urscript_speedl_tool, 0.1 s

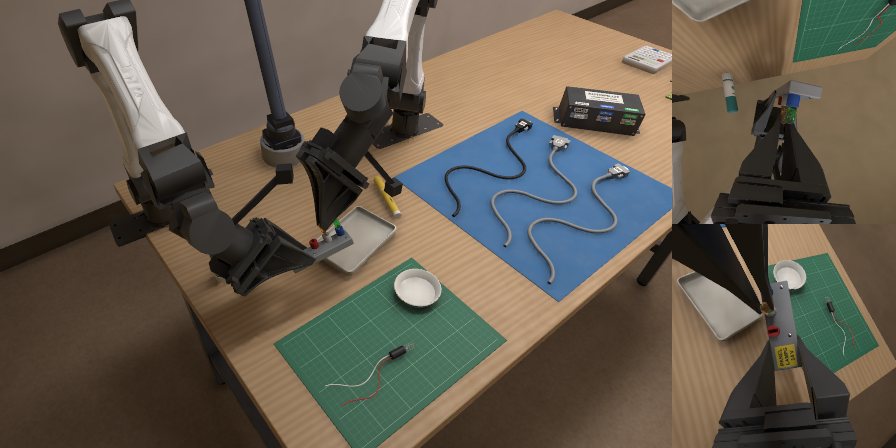R -52 562 500, 71 71 0, 34 -34 -88, 33. L -20 527 535, -57 58 -58, 47 -36 -81, 9. Camera 673, 0 70 71, 100 1 0

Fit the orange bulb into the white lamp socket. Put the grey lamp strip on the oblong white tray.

speedl(in_tool([0.000, 0.000, 0.000, 0.00, 0.00, 0.00]), a=5) # right
rq_move(176) # right
speedl(in_tool([0.002, 0.001, -0.003, -0.02, 0.03, -0.01]), a=5) # left
rq_move(89) # left
